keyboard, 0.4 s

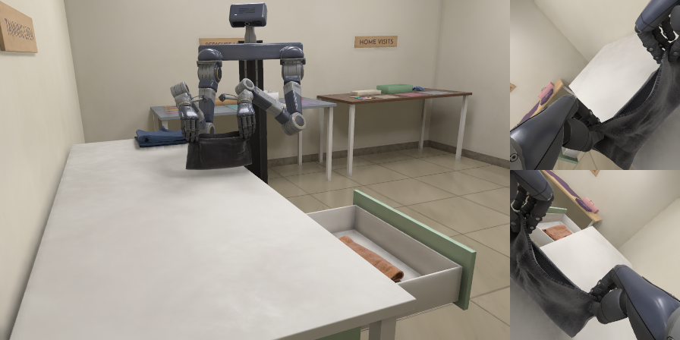R -259 334 1614, 4 98 -20, 42 -20 -89, 1, tips 15 35 124, 21 51 126, 3 52 127, -13 48 122, -27 49 109. L -59 333 1658, 4 98 -20, 2 20 98, 0, tips 16 -37 125, 22 -52 126, 3 -51 127, -13 -47 122, -27 -49 109. Base. Camera 1301, -1 28 96, 100 3 0

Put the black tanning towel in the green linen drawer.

R> d43 w24 k1 e4 x1 L> d45 w11 k1 e4 index 0 0 -1
